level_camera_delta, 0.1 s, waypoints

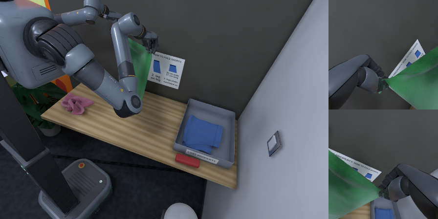R -20 432 909, 18 97 18, 65 -25 72, 0, tips 15 42 124, 24 52 124, 6 52 125, -13 47 121. L -208 423 1084, 16 96 21, -64 26 -72, 0, tips 16 -37 124, 24 -52 125, 6 -52 125, -13 -48 121. Base. Camera 954, 9 69 72, 99 -14 0

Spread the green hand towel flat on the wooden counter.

R504500514502501500500t508540477i498478488m500486492r500500500 L499502507501496499500t508458477i498525487m500513493r500500500 B500500500
